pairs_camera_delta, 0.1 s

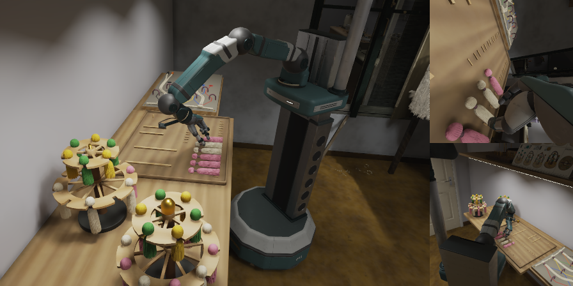R -39 -14 1168, 48 83 28, 33 -47 82, 21, tips 16 22 125, 15 72 126, 6 43 74. Base. Camera 658, 6 -86 -51

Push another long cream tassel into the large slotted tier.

position x=+1 y=+3 z=+1 rotation rx=-0.1 ry=-0.2 rz=-0.1 grip=-1 thumb thumb_x=-1 thumb_y=+1 thumb_z=+0 index index_x=+0 index_y=-1 index_z=+0 middle middle_x=+0 middle_y=+0 middle_z=+0 | base forward=+0 left=+0 turn_left=+0.0
